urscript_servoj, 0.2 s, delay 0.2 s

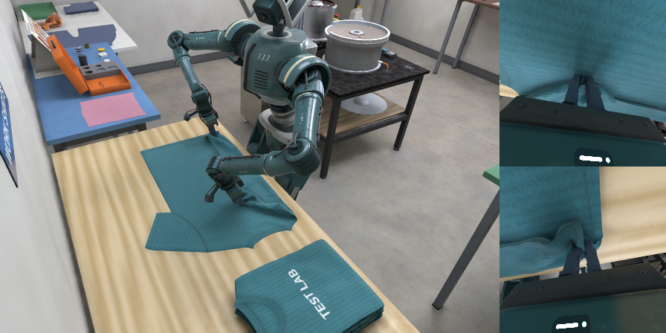R joints 78 55 -124 132 -112 65 -98, 206 -208 823, -25 0 -97, 0 -100 0, 13. L joints 68 53 -101 104 89 -80 51, 312 246 821, -41 0 -91, -1 -100 0, 14. Torso joints 443. Base. Camera 789 1113 1751, -40 -68 -61, -87 49 2
servoj([1.3563, 0.9544, -2.1704, 2.3007, -1.9550, 1.1429, -1.7124]) # right
rq_move(225) # right
servoj([1.1842, 0.9243, -1.7668, 1.8214, 1.5530, -1.4049, 0.8887]) # left
rq_move(222) # left
set_torso([0.443])
set_base([0.000, 0.000, 0.0000])

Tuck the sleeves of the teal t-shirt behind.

servoj([1.3518, 0.9406, -2.1656, 2.3006, -1.9561, 1.1451, -1.6980]) # right
rq_move(255) # right
rq_move(244) # left
